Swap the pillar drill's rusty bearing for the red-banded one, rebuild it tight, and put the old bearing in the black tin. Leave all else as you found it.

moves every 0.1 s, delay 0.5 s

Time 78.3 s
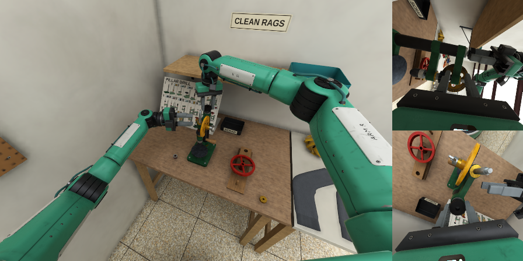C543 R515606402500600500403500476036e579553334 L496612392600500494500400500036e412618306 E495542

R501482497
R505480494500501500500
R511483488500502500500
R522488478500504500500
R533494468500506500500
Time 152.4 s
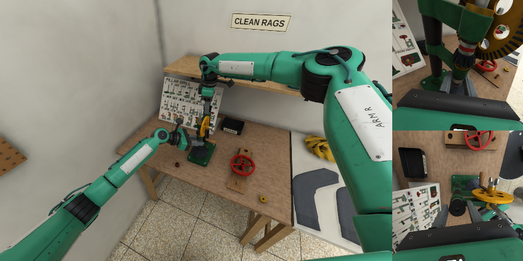C542 R515608403500600500478500402047e575535333 L507641384587542525527500404028e406629295 E495542

R501499499500445500500
R499499498500444500500
R500500499501445500500
R500499499501445500500
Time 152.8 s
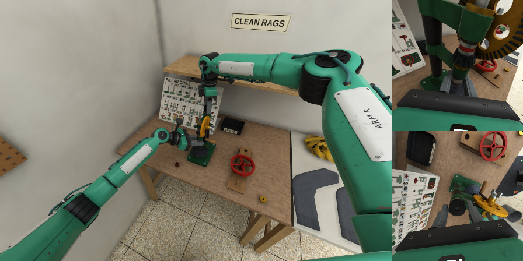C542 R514608403500600500522500403047e576537333 L507641384587542525527500404028e406629295 E495542

R500499499500445500500
R500499498500445500500
R500499499501445500500
R500499499500445500500
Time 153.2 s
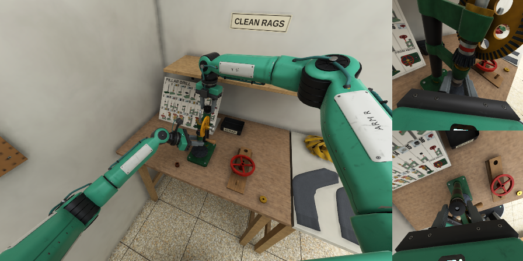C542 R515608403500600500587500451047e577539333 L507642384587542525527500404028e406629295 E495542

R500499499500445500500e496503501
R500499499500445500500
R500499499500445500500
R501500499500445500500
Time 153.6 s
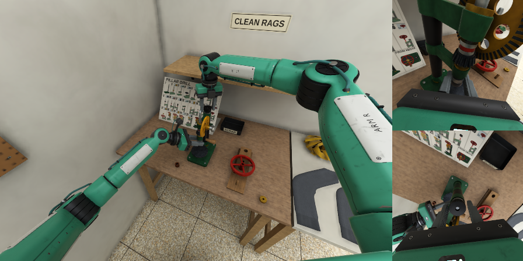C542 R515608403500600500595500532047e578542334 L507642384587542525527500404028e406629295 E495542

R501499499500445501500
R500498499500445501500
R500499498500445500500
R500499498501445500500
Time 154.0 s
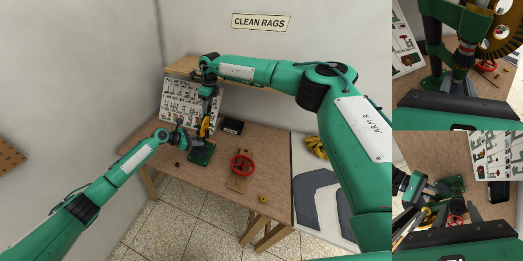C542 R515607403500600500540500591047e578543334 L507642384587542525527500404028e406629295 E495542

R500499499501445500500
R500499499500445500500
R500499499500445500500e495501501
R500499499500445500500
